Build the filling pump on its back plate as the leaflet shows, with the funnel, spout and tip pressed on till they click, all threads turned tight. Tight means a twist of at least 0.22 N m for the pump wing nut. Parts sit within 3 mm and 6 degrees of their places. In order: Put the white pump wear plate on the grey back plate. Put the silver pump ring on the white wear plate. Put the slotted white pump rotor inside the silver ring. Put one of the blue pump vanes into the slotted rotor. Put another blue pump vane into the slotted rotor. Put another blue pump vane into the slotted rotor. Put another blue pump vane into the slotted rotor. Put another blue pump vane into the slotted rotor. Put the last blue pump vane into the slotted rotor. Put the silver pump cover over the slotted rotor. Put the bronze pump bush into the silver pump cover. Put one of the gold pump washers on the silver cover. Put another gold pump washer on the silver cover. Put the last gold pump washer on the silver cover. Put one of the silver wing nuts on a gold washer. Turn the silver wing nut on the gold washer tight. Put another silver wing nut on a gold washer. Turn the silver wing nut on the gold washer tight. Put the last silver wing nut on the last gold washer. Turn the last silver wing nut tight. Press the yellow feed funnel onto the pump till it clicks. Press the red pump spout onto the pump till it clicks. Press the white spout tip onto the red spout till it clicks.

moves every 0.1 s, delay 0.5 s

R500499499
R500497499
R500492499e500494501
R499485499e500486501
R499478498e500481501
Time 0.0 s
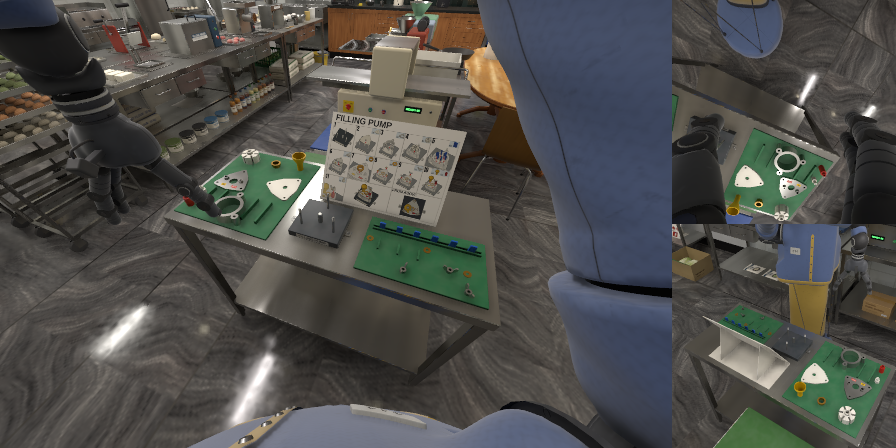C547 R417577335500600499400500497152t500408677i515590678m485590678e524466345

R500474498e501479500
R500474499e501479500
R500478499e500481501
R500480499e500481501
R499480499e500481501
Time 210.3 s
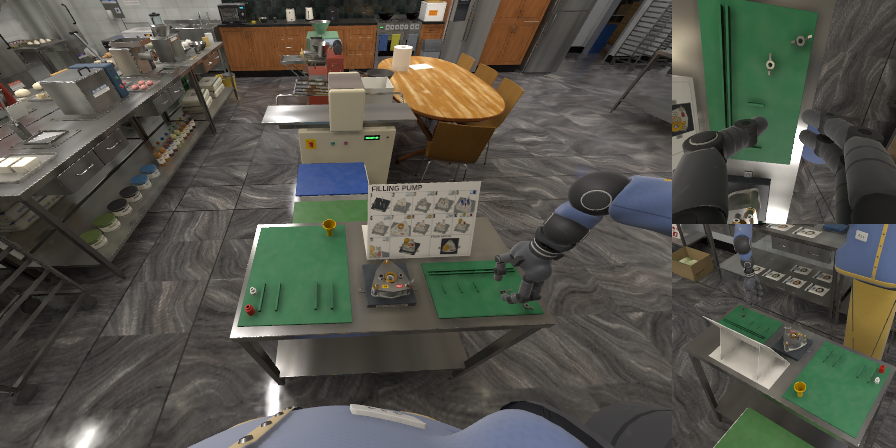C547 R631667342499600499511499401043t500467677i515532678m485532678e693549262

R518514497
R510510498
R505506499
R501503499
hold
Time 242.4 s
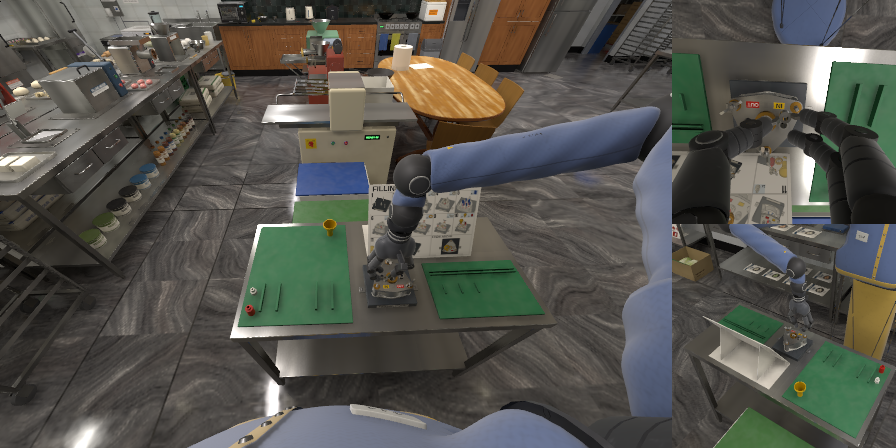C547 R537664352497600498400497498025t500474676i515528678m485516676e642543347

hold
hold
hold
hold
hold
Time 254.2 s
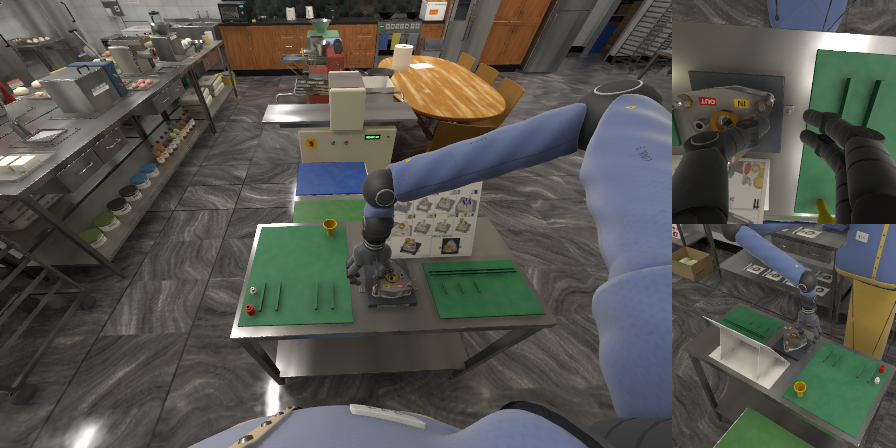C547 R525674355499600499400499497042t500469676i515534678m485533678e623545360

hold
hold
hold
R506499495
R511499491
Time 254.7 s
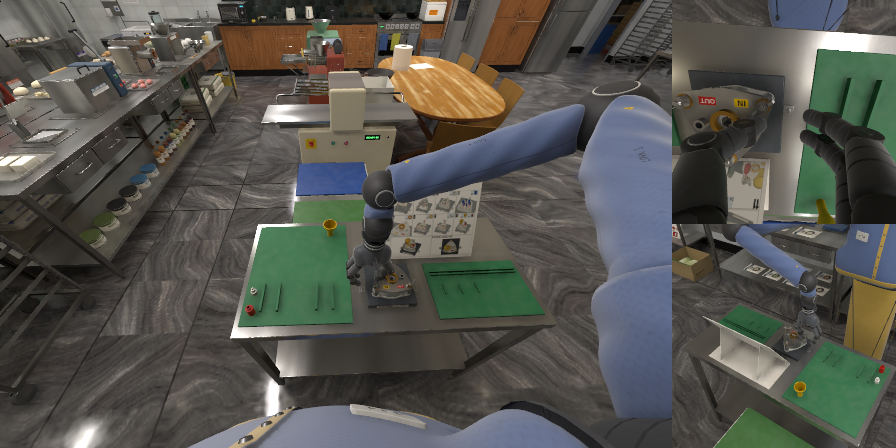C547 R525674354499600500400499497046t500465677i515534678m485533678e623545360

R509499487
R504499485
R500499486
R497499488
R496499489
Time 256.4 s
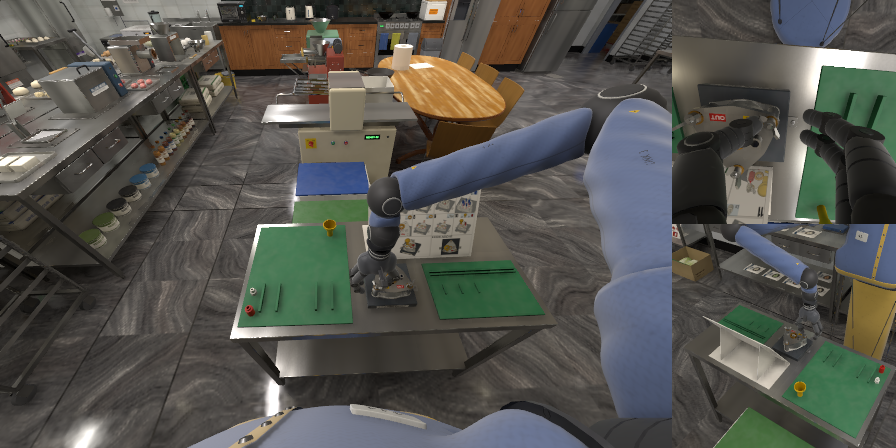C547 R527674347500600500400500495051t500460677i515534678m485533678e625546358

R504498501
R504495504t500510498
R501492505t500503498i500503500m500504500e506493496
R499488504t500492499i500510500m500510500
R498486503t500487501i500509500
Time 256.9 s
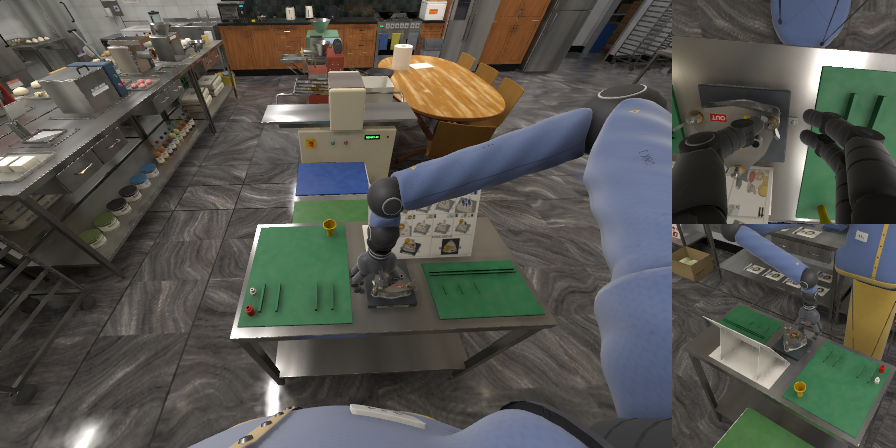C547 R528674347500600500400500495049t500462677i515534678m485533678e625546358

R496484506500501500500t500487501
R492483512500502500500t500492501
R487485523500504500500
R482488531500507500500e488491506
R478492538500509500500e482493509
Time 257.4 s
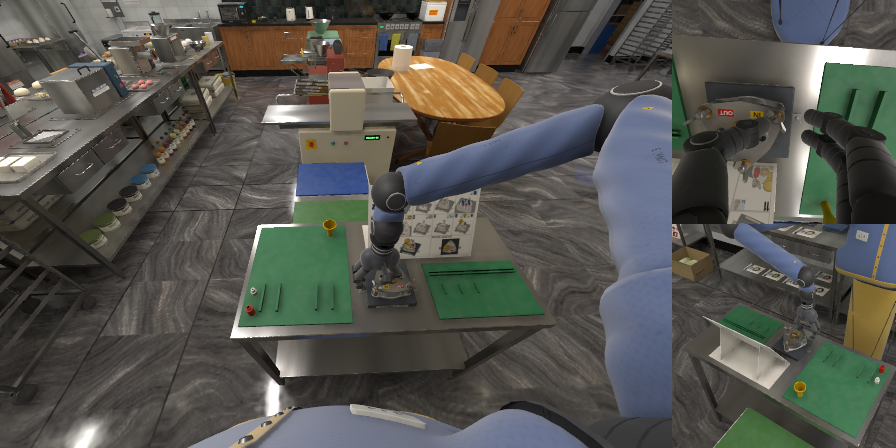C547 R530672350499600500400499496046t500469675i515537678m485537678e628544357

R476494544500510500500
R475496546500510500500
R475499544501511500500
R476500543501511500500e473503512
R476502544501511500500e472503512
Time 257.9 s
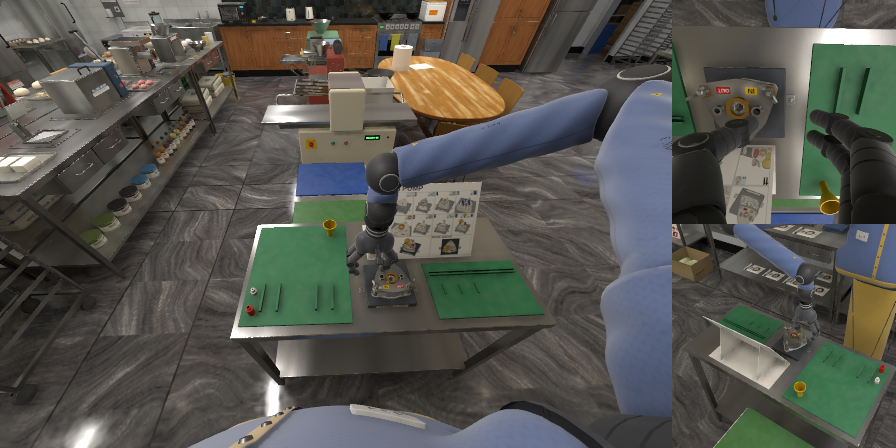C547 R525664360499600499400499503065t500456676i515543678m485543678e624538358

R476503544501511500500
R476505544501511500500
R476506543501510500500
R478507541502509500500e468510510
R480508536502508500500e472508508
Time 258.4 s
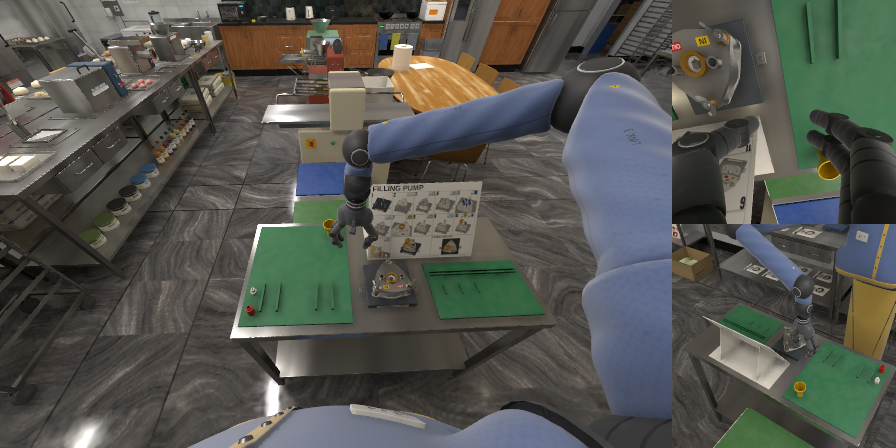C547 R512663385499600499403500523065t500456676i515543678m485543678e610538365

R483509530501507500500
R487510523501505500500
R490508517502503500500
R494509510
R497507503501501500500
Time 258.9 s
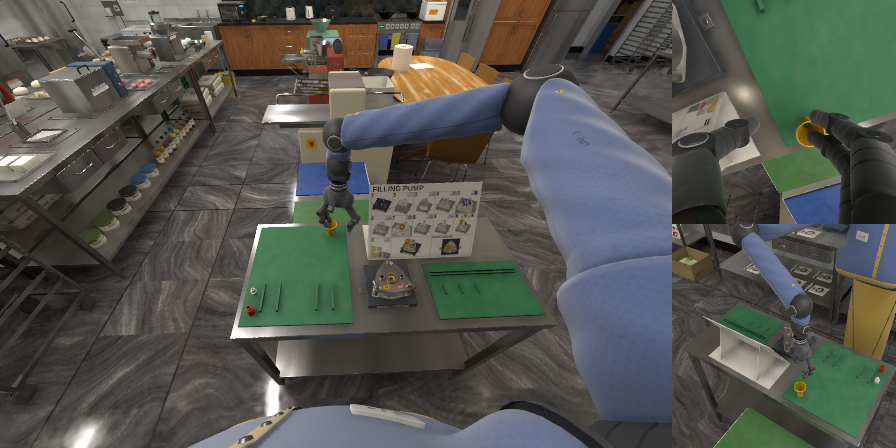C547 R500667410499600498409500541065t500456676i515543678m485543678e593542371

R498503500
hold
hold
hold
R499499499
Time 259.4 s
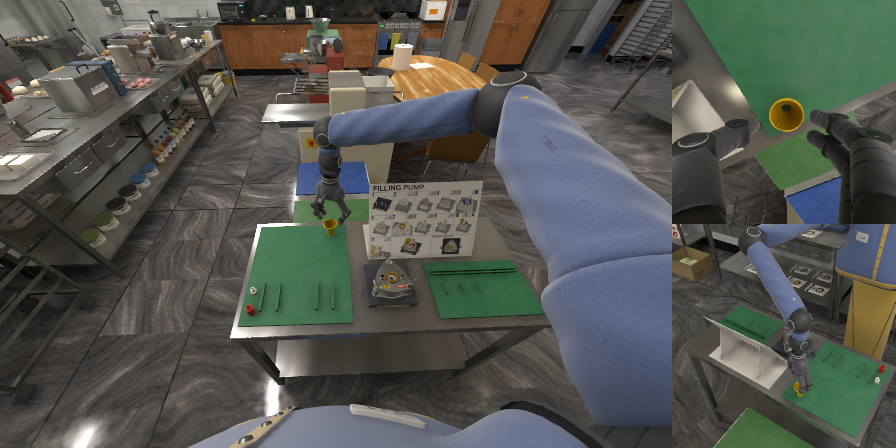C547 R494672422500600499413500549065t500456676i515543678m485543678e583546374

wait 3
R499505498
R499513497
R499521496
R499524496e495516501
R499523496e494514501
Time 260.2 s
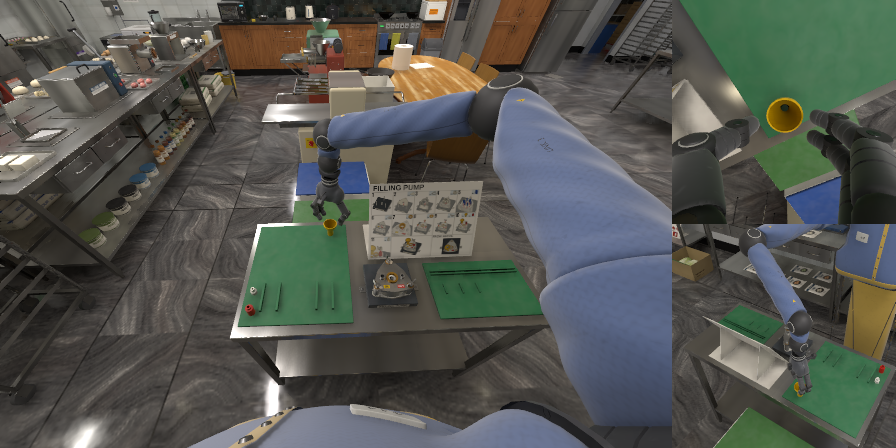C547 R494673422499600500413500549065t500456676i515543678m485543678e583547374

R499517498
R499512498
R500508499
R500502500
R499500499
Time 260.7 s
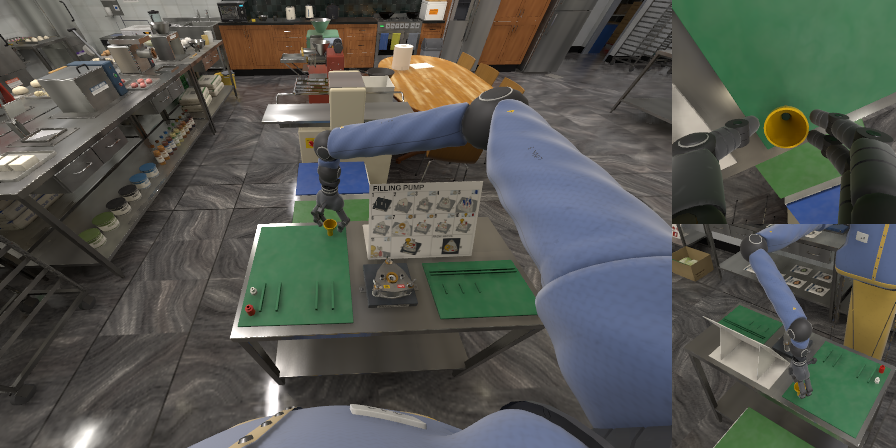C547 R493683421500600499413500549065t500456676i515543678m485543678e582552374

Rt500504500i500496500m500496500
Rt500505500i500495500m500495500
Rt500505500i500495500m500495500
Rt500505500i500495500m500495500
Rt500505500i500495500m500495500
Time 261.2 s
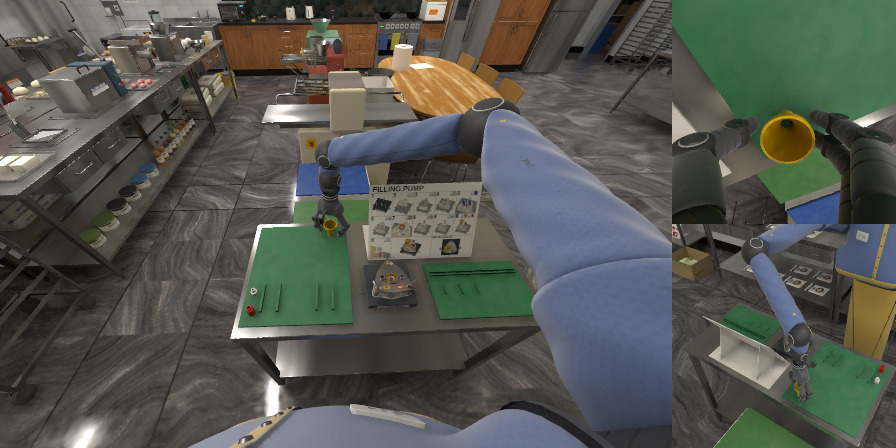C547 R494689421499600500413500549065t500456676i515543678m485543678e581557374

Rt500505500i500495500m500495500
Rt500505500i500495500m500495500
Rt500505500i500495500m500495500
Rt500505500i500495500m500495500
Rt500505500i500495500m500495500
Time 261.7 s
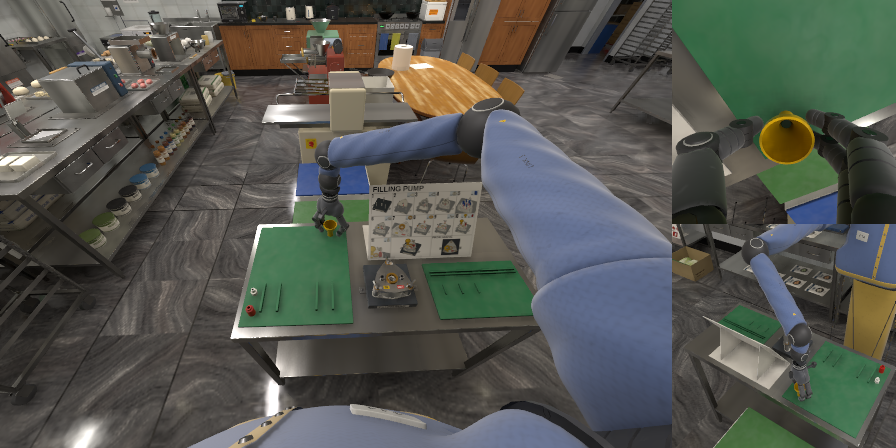C547 R493689421499600500413500549053t500462676i515537678m485537678e581557374

Rt500505500i500495500m500495500
Rt500505500i500495500m500495500
Rt500505500i500495500m500495500
Rt500504500i500495500m500495500
Rt500504500i500495500m500495500
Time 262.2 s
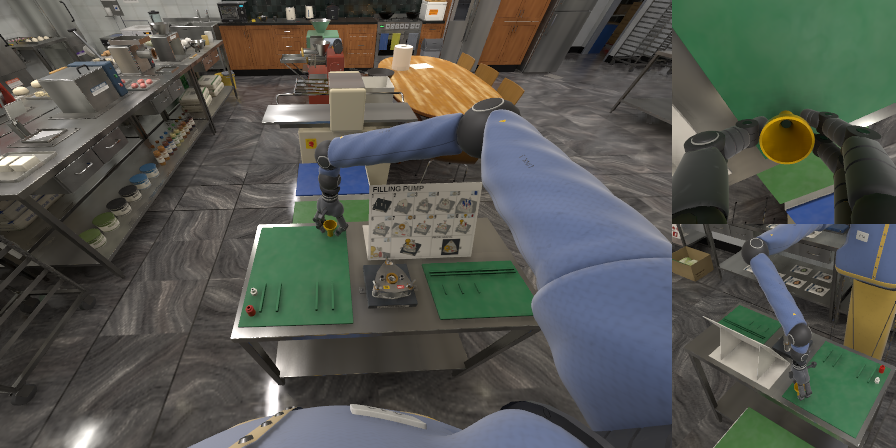C547 R493689421499600500413500549037t500470676i515530678m485529678e581557374

Rt500504500i500495500m500495500
Rt500504500i500495500m500495500
Rt500504500i500495500m500495500
Rt500505498i500496498m500496498
Rt500516493i500488495m500487495
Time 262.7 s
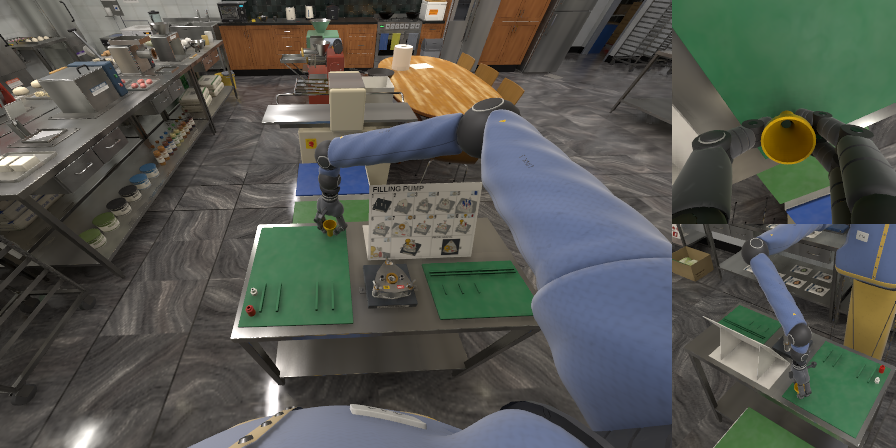C547 R493689421499600500413500549023t500477676i515522678m485522678e581557374

Rt500526487i500480491m500479491
Rt500528486i500478491m500477490
R499498499i500478491m500477490
R499494499
R499489499
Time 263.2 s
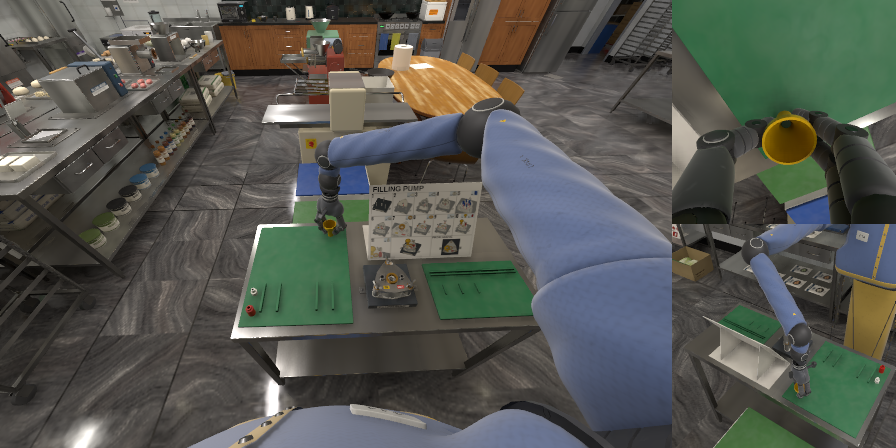C547 R493689421499600500413500549015t500480676i515518678m485518678e581557374

R499486499
R499485498
R500487498
R500489499
hold
hold
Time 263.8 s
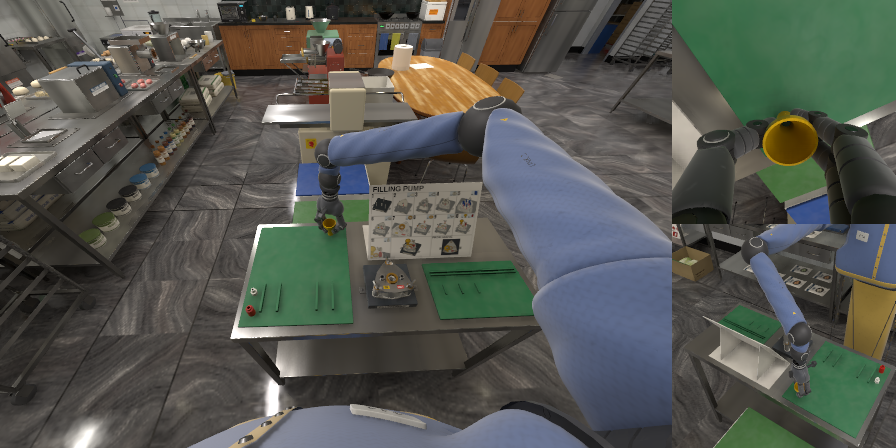C547 R493687421499600500413499549012t500482675i515517677m485517678e581556374

hold
hold
R500492496
R503486493
R509483486500502500500
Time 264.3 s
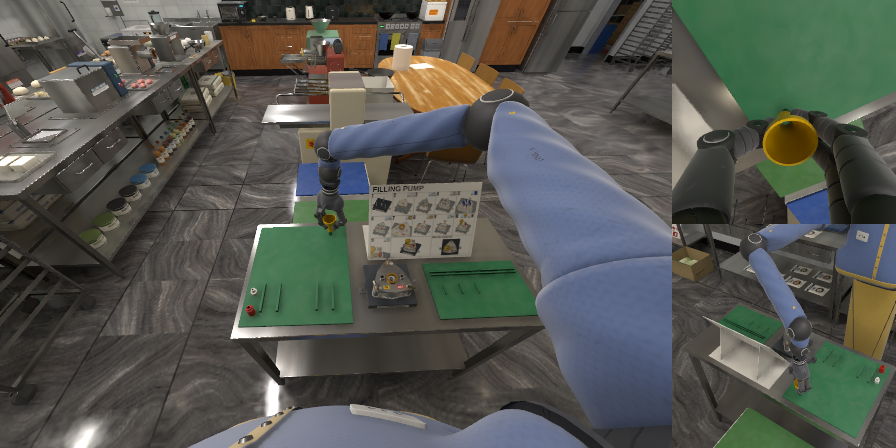C547 R494682421499600500413499549012t500482675i515517677m485517678e582553374

R514482478501504500500e524490495
R520481470501506501500
R524482463500508501500
R528484459501510501500e541493487
R529487457501510501500e541493485
